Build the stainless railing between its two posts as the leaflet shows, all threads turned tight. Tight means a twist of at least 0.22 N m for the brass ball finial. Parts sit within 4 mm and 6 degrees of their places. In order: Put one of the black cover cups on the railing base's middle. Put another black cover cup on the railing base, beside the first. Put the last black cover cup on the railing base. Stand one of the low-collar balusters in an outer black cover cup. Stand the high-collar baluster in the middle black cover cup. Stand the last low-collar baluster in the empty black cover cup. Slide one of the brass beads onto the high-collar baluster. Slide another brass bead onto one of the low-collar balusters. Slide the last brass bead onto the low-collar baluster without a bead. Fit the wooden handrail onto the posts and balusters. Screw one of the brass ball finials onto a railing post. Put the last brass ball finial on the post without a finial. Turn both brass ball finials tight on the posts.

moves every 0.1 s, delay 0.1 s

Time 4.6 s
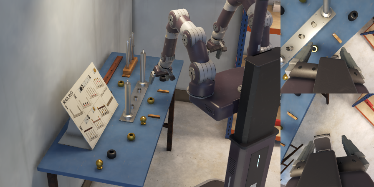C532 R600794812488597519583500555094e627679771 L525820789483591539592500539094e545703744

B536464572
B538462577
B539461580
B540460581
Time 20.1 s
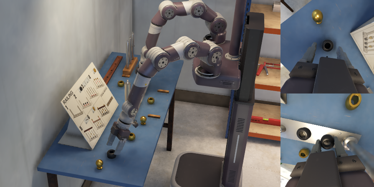C532 R495839805477597497487500599045e536719811 L464842661464591480451500587070e517730691

R501505501 L495514497
R501506501 L497510498
R501509501 L499505500
R501512501
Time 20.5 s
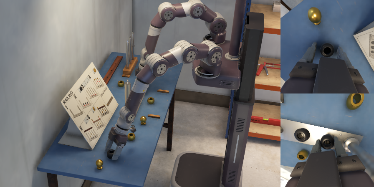C532 R495842805477597497487500599045e536722811 L461849660464591480451500587070e516738691

R501510501
R501507501
hold
hold
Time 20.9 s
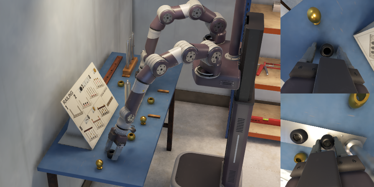C532 R495846805477597497487500599045e535726811 L461849660464591479451500587070e516739691

hold
hold
hold
L501498501
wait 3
R502500500500500500517 L500498501500500500460
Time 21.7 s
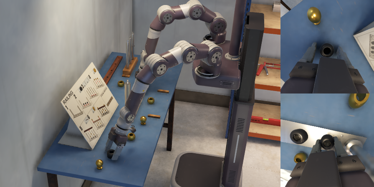C532 R495846805477597497487500599045e535726811 L461849660464591479451500587070e516739691

L501498501500500500460
L501498501500500500460
R501499501 L501499500500500500490
R503490501 L500492504500501500490
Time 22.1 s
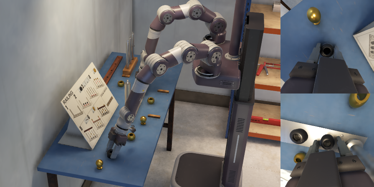C532 R495846805477597497487500599062e535726811 L461849660464591480451500587045e516739691

R507474502 L498479511500502500490
R508458503 L496473524500505501500
R505448504500501500500 L496477539500508500500
R500443504 L501483549500509500500
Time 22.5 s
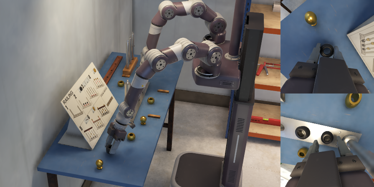C532 R497836806477597497487500599062e538717811 L460842665463591481454500589045e516732694

R496442504500501500500 L509488553500509500500
R494442504499501500500 L519491553500508500500
R492442505499502500500 L528493550501508500500
R487451509500503501500 L534493546501508500500
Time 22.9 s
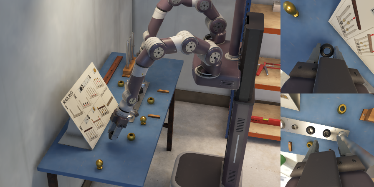C532 R495812807476597497489500599062e547698814 L464837685461591485465501594045e515722704

R480465517500505501500 L538494543500507500500
R475480529500507500500 L540494541500507499500
R473494541500510501500 L540494540500508499500
R480502550500512502500 L539495541501509500500
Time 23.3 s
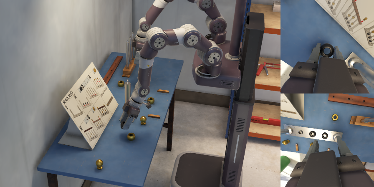C532 R488797815475597499496500600062e550691818 L479834703459591489476501597045e517714713

R493504556500513502500 L537495543501510500500
R506504557501514502500 L533495546500512500500
R514504557501514502500 L528497550500515500500
R518505556501514502500 L518500554501517500500
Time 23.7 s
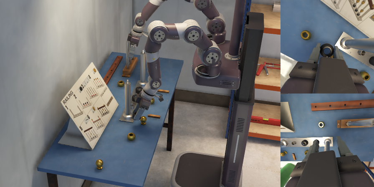C532 R484798838473596503514501599062e548694829 L494832721458591495490501600045e519710724

R520505555501514502500 L507503556501519500500
R517505554501514501500 L495506555501518500500
R511505554501513501500 L484509553501516500500
R505504547501511501500 L478509546500513500500
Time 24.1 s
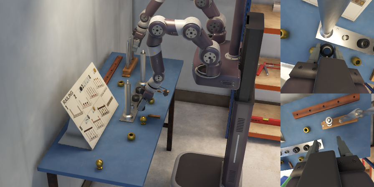C532 R491800861472596509534501594062e551694841 L498833743458591506515501599045e519712740

R501503535501508501500 L476508538500510500500
R500501521501505501500 L479506528501507500500
L485504518501504500500
L491501510501503500500
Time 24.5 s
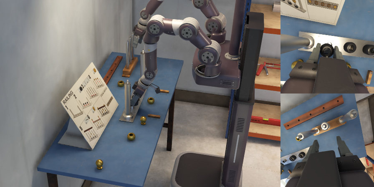C532 R492802877472595513545501589062e551697848 L488837760460591512530501595045e519716750

R501499499501500500500 L497500504
hold
hold
hold
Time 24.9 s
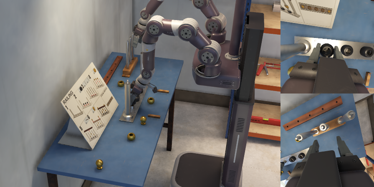C532 R492802878472595514545500589062e551697848 L486838762461591513532500595045e518717751

hold
hold
hold
R501498498 L501500498
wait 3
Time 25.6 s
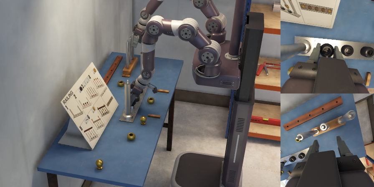C532 R492802877472595514545500589062e551697848 L486838762461591513532500595045e518717751

L501503499500499501500
L501506497
L501507497
L501506499
L501505500
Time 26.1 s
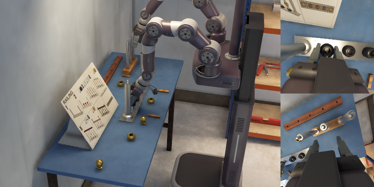C532 R492802877472595514545500589062e551697848 L486840761460591513531500595045e517719751

L501506500
L501510499
L501512499
L501510499
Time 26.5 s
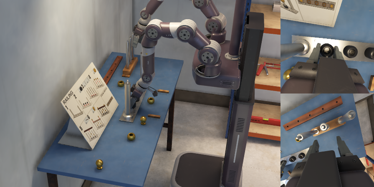C532 R492802877472595514545500589062e551697848 L486844761460591513531500595045e517722752

L501507499
hold
hold
hold
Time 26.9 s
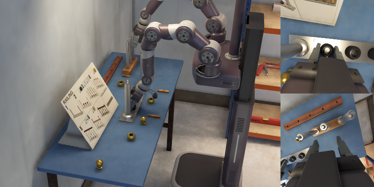C532 R492802877472595514545500589062e551697848 L486846761460591513531500595045e516725752

L501501500499500500523
hold
hold
hold
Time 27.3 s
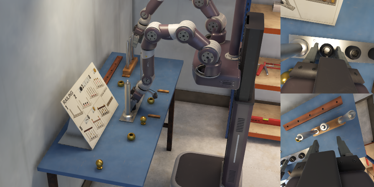C532 R492802877472595514545500589062e551697848 L486847761460591513531501595069e516726752

L501497500
L504484501501501501500
L507470505501502501500
L505469513501504502500
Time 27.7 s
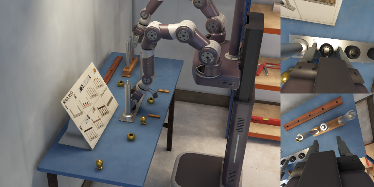C532 R492802877472595514545500589062e551697848 L486845762460591513532500595068e517723752

L500478524501506503500
L493488538502508504500
L489494550502510505500
L487497556503512506500
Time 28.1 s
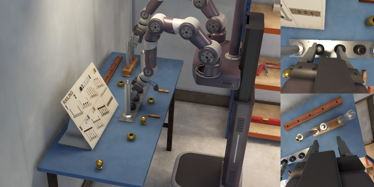C532 R492802877472595514545500589062e551697848 L486835772457588518539500592068e521716757

L487498558504512507500
L487499558504511506500
L487501558505510506500
L487503555505509506500
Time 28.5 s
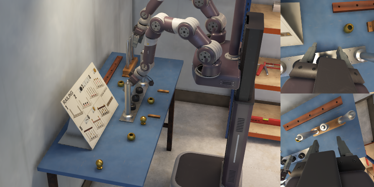C532 R492802877472595514545500589062e551697848 L481835796454584529554501584068e524720768

L489504551505507505500
L492504540504506504500
L494502527503504503500
L498501513502502502500
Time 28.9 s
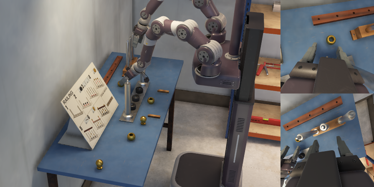C532 R492802877472595514545500589062e551697848 L476837817451578539562500578068e526729777

L500499504501501501500
hold
L500499499
hold
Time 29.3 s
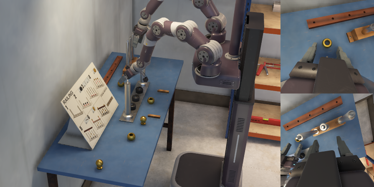C532 R492802877472595514545500589062e551697848 L475837821451577541564500577068e527730778

hold
hold
L495509504
L489518508
L487520510
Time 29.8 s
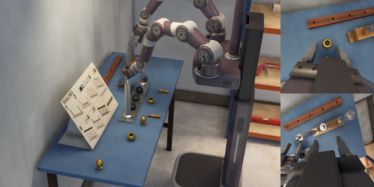C532 R492802877472595514545500589062e551697848 L474839822451577541564500577068e526732778

L488517509
L491513507
L494509504
L497504502
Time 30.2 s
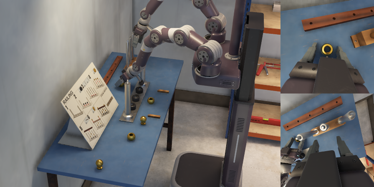C532 R492802877472595514545500589062e551697848 L469847826451577540564500577068e525743779

hold
hold
hold
hold
R501499499500500500488 L501499499500500500460
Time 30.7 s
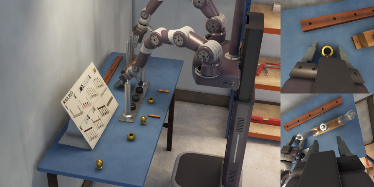C532 R492802877472595514545500589062e551697848 L468848827451577541564500577068e525745779

L501499499500500500460
L501499499500500500460
L501499499500500500460
L501499499500500500490
L501499499500500500490
R495501502 L502490496500500500490
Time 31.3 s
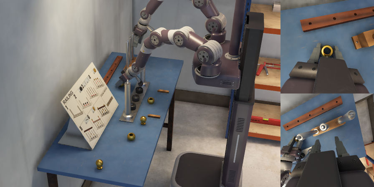C532 R492802877472595513545501589050e551697848 L468848827451577540564500577043e525745779

R484504508 L504476492
R478505511 L506464483500498500500
R478505511 L511461472500497500500
R482504509501499501500 L516462463500496500500
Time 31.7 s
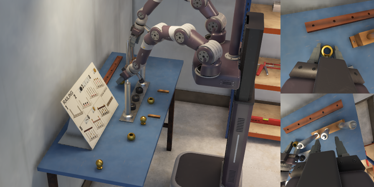C532 R486804881473595513545500589050e548702850 L469840823451577540563500577043e525735778

R486503506 L518464459500495500500
R491501503 L518467457500494500500
Re497506501 L519469456500494500500e503462482
L519469455500494500500
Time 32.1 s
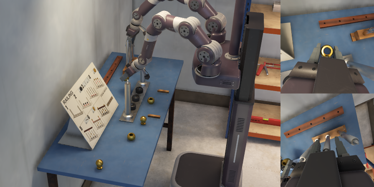C532 R480805884472595514545500590050e545707852 L476825807448577537558500581043e527716771

L519469455500494501500
R501499499 L519471455500493500500
L519471454500492500500
L519472454499491500500
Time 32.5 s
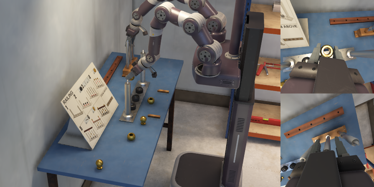C532 R480805884472595514545500590050e545708852 L484813788445577533551500586043e530701761

L519472453499491500500
L520473452500490500500
L520473452500489501500
L520474452500488501500
